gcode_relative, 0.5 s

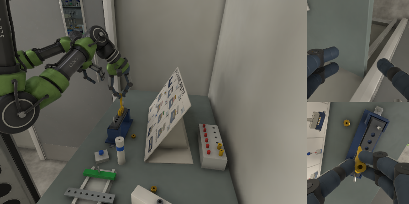R 365 -140 212, 1 -5 -100, -95 31 -2, 4, tips 0 -11 146, 12 9 147, -12 11 147. L 385 199 166, 50 -19 -85, -56 67 -48, 50, tips 0 34 146, 12 -33 147, -12 -33 147. Base. Camera 74 -750 533, 53 70 -47, 80 -60 2

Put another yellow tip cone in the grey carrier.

T1 G91 G1 X-3.2 Y6.7 Z-24.7 A-0.1 B-0.3 C0.4 S0.0
T2 G91 G1 X0.0 Y0.0 Z0.0 A0.0 B0.0 C0.0 S50.4
